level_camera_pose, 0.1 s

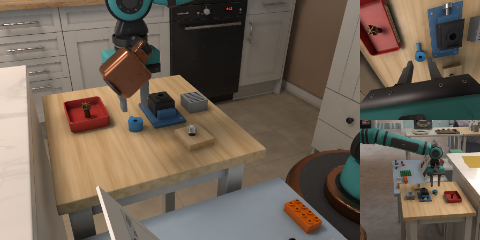R -100 313 627, -1 100 0, 90 1 43, 36. Camera 378, 0 49 87, 100 -1 0
R475578407499600500590501543036

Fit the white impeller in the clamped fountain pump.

R491578401500600501589500545036
